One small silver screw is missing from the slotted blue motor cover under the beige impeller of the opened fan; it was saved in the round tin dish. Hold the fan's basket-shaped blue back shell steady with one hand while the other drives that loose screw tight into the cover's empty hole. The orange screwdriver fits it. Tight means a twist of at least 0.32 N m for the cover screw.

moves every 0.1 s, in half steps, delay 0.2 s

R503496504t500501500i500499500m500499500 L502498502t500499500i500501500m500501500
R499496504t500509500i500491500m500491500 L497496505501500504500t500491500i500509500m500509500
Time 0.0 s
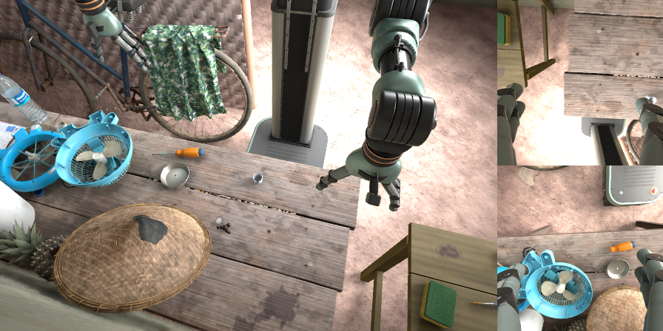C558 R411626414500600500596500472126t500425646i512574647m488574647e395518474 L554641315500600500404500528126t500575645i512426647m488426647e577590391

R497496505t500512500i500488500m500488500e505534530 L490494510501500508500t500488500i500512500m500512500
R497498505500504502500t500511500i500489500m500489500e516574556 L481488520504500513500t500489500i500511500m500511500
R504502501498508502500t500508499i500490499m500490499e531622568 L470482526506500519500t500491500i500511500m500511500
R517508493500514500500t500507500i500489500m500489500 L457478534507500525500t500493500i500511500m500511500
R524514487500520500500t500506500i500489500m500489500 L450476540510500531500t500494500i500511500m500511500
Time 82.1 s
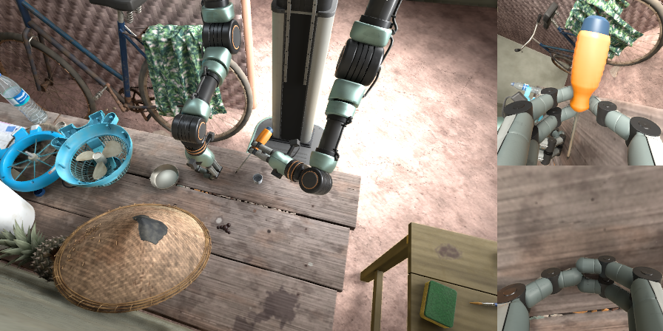C558 R459702366500600500593500462000t500493629i512504630m488504630e478631442 L500689379431528567546588511011t500516644i512486646m488490645e567624397

R500494502
R500494502
R502494502
R502494502
R500494502
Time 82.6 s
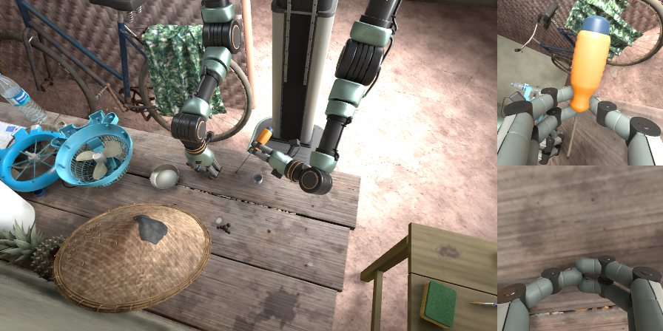C558 R459701366500600500593500462000t500493629i512504630m488504630e479631442 L500689379431528567546588511011t500516644i512486646m488490645e567624397

hold
hold
hold
R500498502500502498500
R500498502501502496500
R500496502503502491500
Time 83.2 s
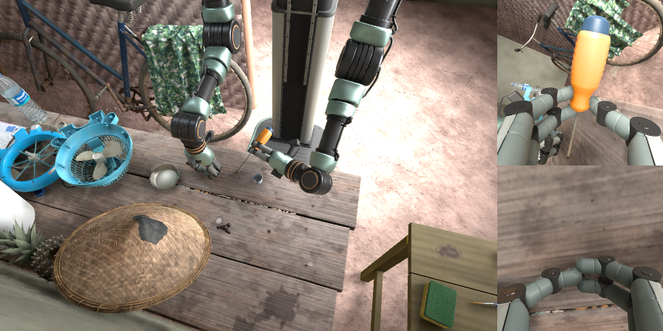C558 R459700366501600500592499462000t500493629i512504630m488504630e478631442 L500689379431528567546588511011t500516644i512486646m488490645e567624397

R500496502504504487500
R500496502505506485500
R501494504507506482500
R501494504507506481500
R503494504506506479500
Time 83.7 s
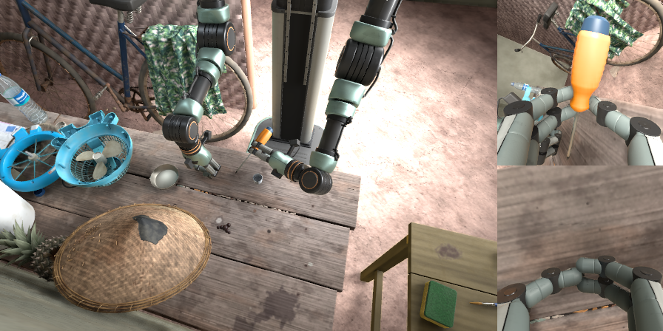C558 R459700366512599504590491458000t500493629i512504630m488504630e473630440 L500689379431528567546588511011t500516644i512486646m488490645e567624397

R503496504506506479500
R501494504505506481500
R501496504505506481500
R503496504504506479500
R503496504504506479500
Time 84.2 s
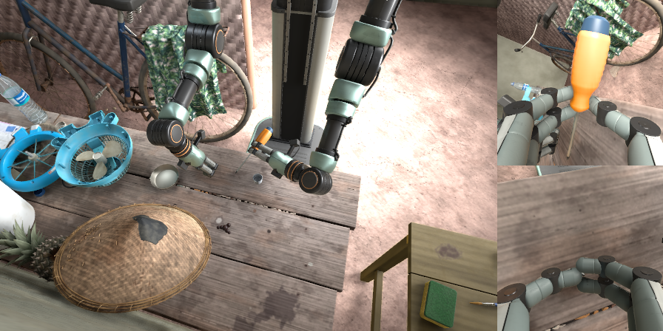C558 R460699367532594508584475452000t500493629i512504630m488504630e465629437 L500689379431528567546588511011t500516644i512486646m488490645e567624397

R503496504505508481500
R501494504505508481500
R503496504505506481500
R503496504503506481500
R503496504503506481500
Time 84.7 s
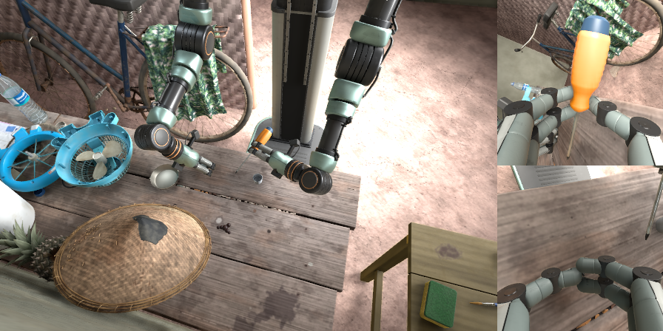C558 R461698368548587510576464446000t500493629i512504630m488504630e458627435 L500689379431528567546588511011t500516644i512486646m488490645e567624397

R503496504503506483500
R501498504504506487500
R502498502503504491500
R502498502501502494500
hold
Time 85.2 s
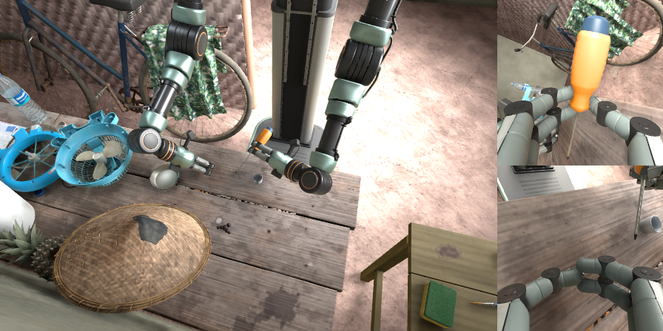C558 R462698368560579509568456441000t500493629i512504630m488504630e454625433 L500689379431528567547588511011t500516644i512486646m488490645e567624397

hold
R501498504501504504500 Lt500476488m500509497
R501498504501510508500
R503498504501518514500
R502498502501526518500
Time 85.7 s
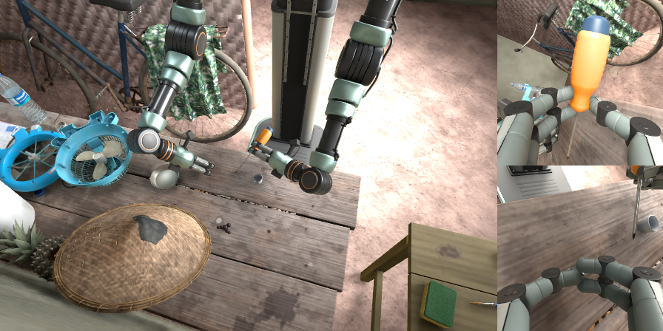C558 R461698368558581507566458438000t500493629i512504630m488504630e455626434 L500689379431528567547588511011t500515644i512486646m488489646e567624397

R502500502504532524500
R502500502503536526500
R502498502503538528500
R500500502503538528500
R500500502505542528500
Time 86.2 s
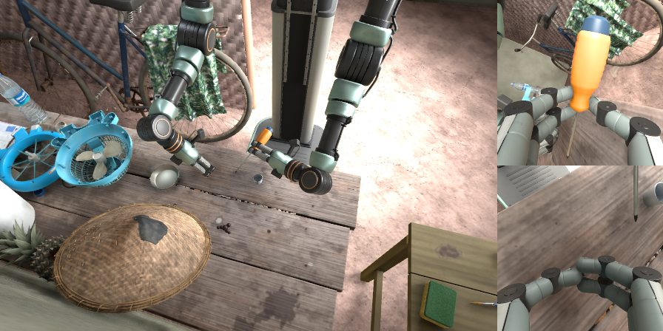C558 R461698368541591495553472420000t500493629i512504630m488504630e462631446 L500689379431528567546588511011t500515644i512486646m488489646e567624397

R500500502507548527500
R502500500510556521500
R502502500513566514500
R500500498514572510500
R500500500514572508500
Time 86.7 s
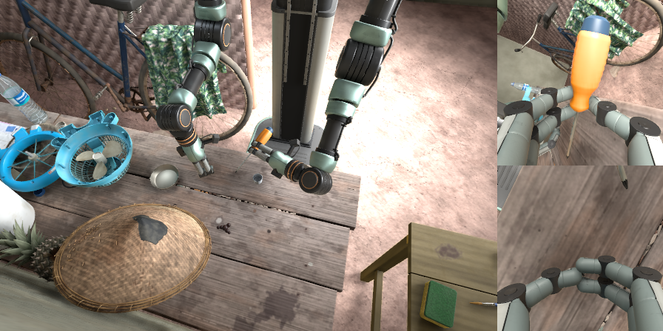C558 R461699368517598490514487402000t500493629i512504630m488504630e472633450 L500689379431528567546588511011t500515644i512486646m488489646e567624397

R500500500514574508500
R500500500514574508500
R502500498514576508500
R500500498514574508500
R500500498511578506500
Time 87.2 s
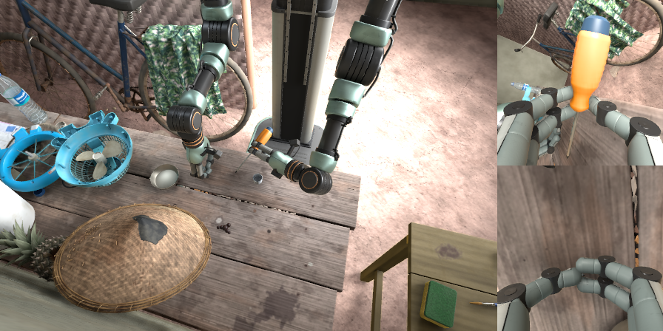C558 R460700367504600496443499418000t500493629i512504630m488504630e478632447 L500689379431528567546588511011t500515644i512486646m488489646e567624397

R498500498509580504500
R496500501505582503500
R496498501500586502500
R496498503500588500500
R496500503500588500500
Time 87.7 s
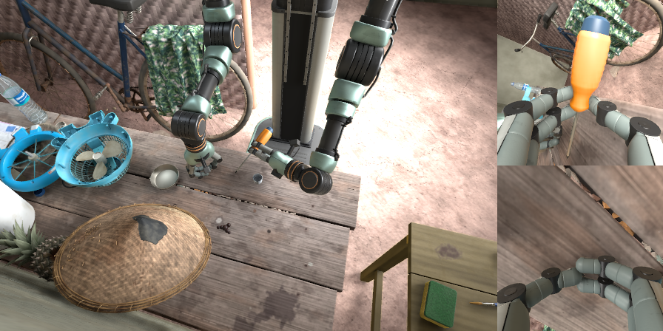C558 R459700367500600500403500477000t500493629i512504630m488504630e479631443 L500689379431528567546588511011t500515644i512486646m488489646e567624397

R496500501500584500500
R498500500500578500500
R498498500500566500500
R498498502500552500500
R498500502500534500500
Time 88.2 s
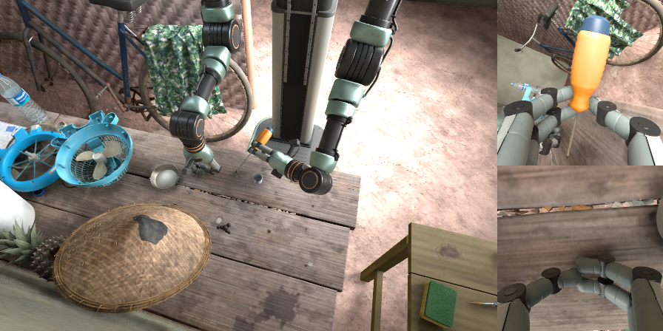C558 R458700367501600500410500545000t500493629i512504630m488504630e478631443 L500689379431528567546588511011t500515644i512486646m488489646e567624397

R498504502500520502500
R500506502500508502500
R500506502
hold
R500500502
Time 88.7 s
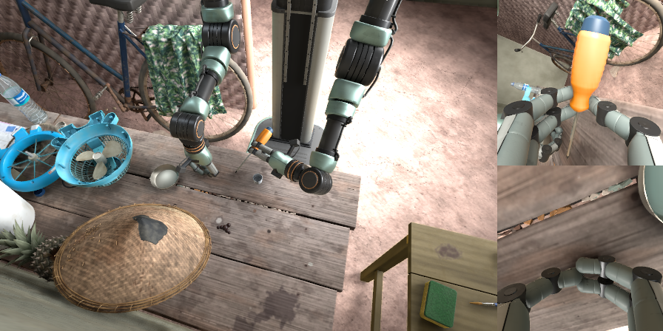C558 R458702367500600501417500556000t500493629i512504630m488504630e478631443 L500689379431528567546588511011t500515644i512486646m488489646e567624397

hold
hold
hold
Rt500497500i500504500m500504500
Rt500493501i500508500m500509501 Lm500510496
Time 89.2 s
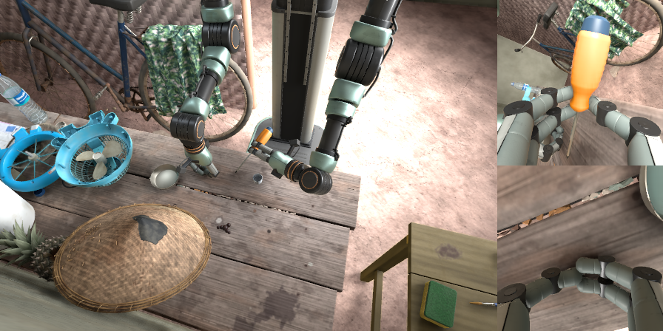C558 R458702367500600500417500556000t500493629i512504630m488504630e478631443 L500689379431528567546588511011t500515644i512486646m488489646e567624397

Rt500492501i500509500m500510501
hold
Ri500504500
hold
hold
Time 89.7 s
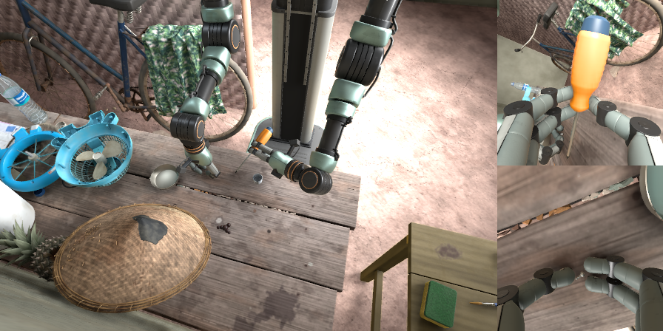C558 R458702367500600500417500556012t500485630i512514630m488514631e478631443 L500689379431528567546588511011t500515644i512486646m488489646e567624397

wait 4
R500494500
R500488500
R500484502498494500500
R501490504500484500500
R501494504500468500500
R498496502500450500500
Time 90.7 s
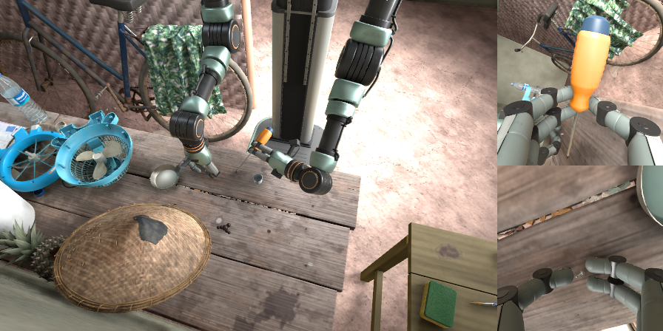C558 R458700367500600500416500554012t500485630i512514630m488514631e478631444 L500689379431528567546588511011t500515644i512486646m488489646e567624397

R499498504500436500500
R499498504500424500500
R499498504500418498500
R497498505500414498500
R497498505500416500500
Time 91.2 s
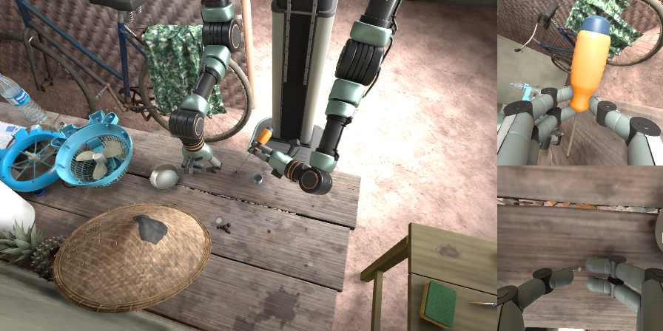C558 R457700368500600500400500495012t500485630i512514630m488514631e478631444 L500689379431528567546588511011t500515644i512486646m488489646e567624397

R499498504500418500500
R501500504500426500500
R501500504500434500500
R501498504500452500500
R499498504500466500500
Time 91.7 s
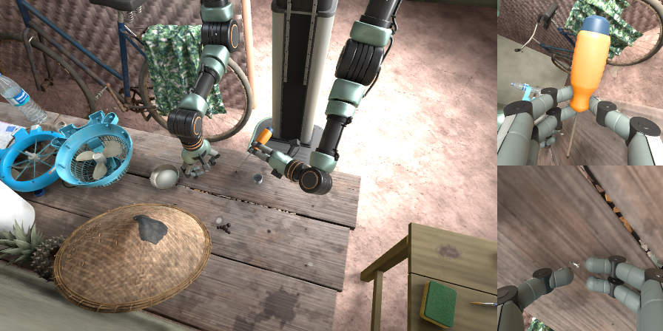C558 R457700369500600500423500436012t500485630i512514630m488514631e477631445 L500689379431528567546588511011t500515644i512486646m488489646e567624397

R498498502500480500500
R500498502
hold
hold
R500502502498502500500
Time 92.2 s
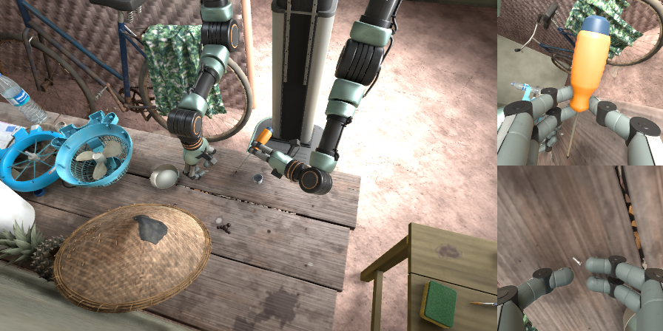C558 R456700369500600501439500420012t500485630i512514630m488514631e477632445 L500689379431528567546588511011t500515644i512486646m488489646e567624397

R500506502
R500506502498502500500
R500506502
R500504502
R500502502
